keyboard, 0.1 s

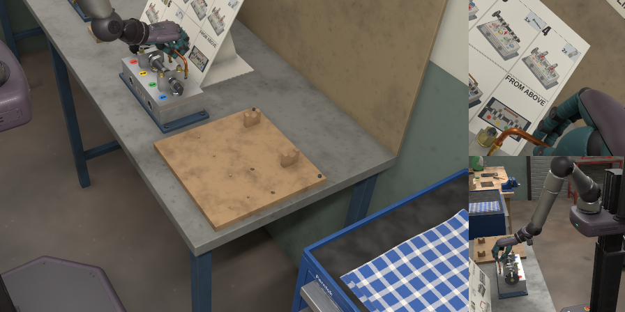R -130 854 1313, 35 91 22, 78 -41 47, 3, tips 15 38 125, 24 55 126, 6 57 125, -10 42 56, -22 42 51. Base. Camera 971, 2 69 73, 100 -3 0

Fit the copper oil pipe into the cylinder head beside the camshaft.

> a1 f1 i1 e2 j1 x3
